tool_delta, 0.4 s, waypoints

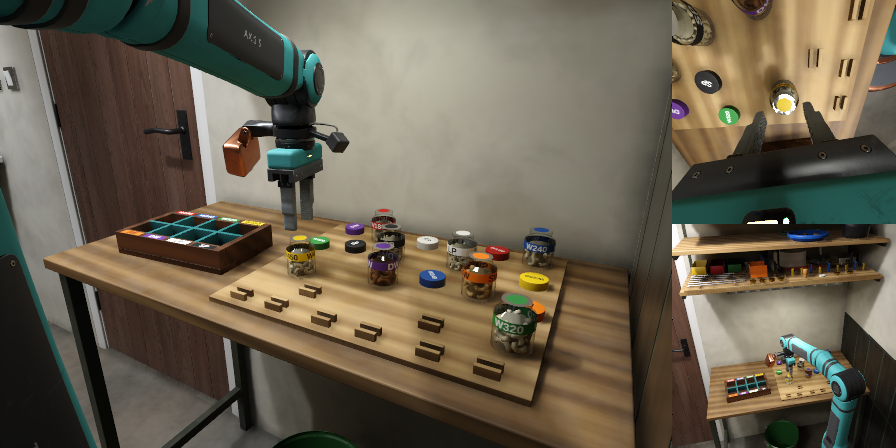R -68 220 702, 0 100 -1, -37 -1 -93, 52. Camera 331, -1 31 95, 100 2 0

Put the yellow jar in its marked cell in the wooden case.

R500501535501500499500
